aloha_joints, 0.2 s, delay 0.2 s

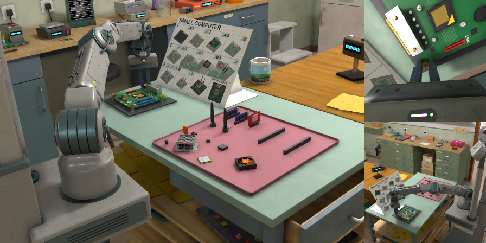R joints -61 66 -39 42 36 80 147, 529 523 38, 0 0 -100, -93 37 0, 14. Torso joints 413. Base. Camera -265 -983 626, 49 77 -41, 83 -56 -6
[-1.061, 1.153, -0.689, 0.731, 0.632, 1.401, 2.561, 0.12, 0.413, 0.000, 0.000, 0.000]

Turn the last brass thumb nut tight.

[-1.065, 1.150, -0.692, 0.740, 0.633, 1.397, 2.669, 0.26, 0.413, 0.000, 0.000, 0.000]
